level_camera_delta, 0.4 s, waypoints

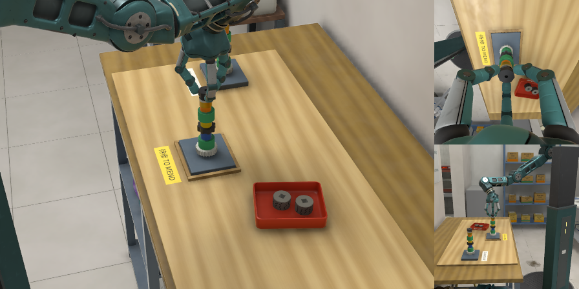R -22 768 1162, 0 100 0, 96 0 -28, 30, tips 0 -23 152, 20 11 152, -20 12 152. Base. Camera 962, 0 62 79, 100 0 0

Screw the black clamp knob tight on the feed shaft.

R499500500500524500483t500505497i493496497m507496496 B500500500
